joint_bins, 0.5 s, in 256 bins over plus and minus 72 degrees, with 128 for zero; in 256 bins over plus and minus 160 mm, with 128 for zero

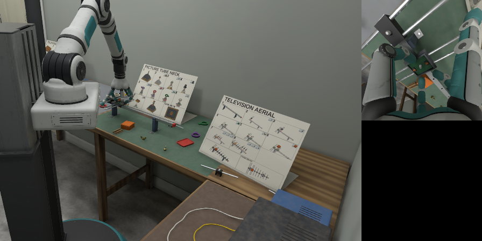R joints -70 48 92 0 40 116, 260 546 98, 0 0 -100, 69 -72 0, 50, tips 0 -33 134, 109 -35 133, 20 27 134, -19 26 134, -108 -35 134. Torso joints 697. Base. Camera 229 -1012 676, 23 89 -40, 97 -22 7

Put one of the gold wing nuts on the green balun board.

130 121 134 128 130 124 81 128 128 128 128 128 128 128 128 128 128 128 128 128 128 128 128 128 128 128
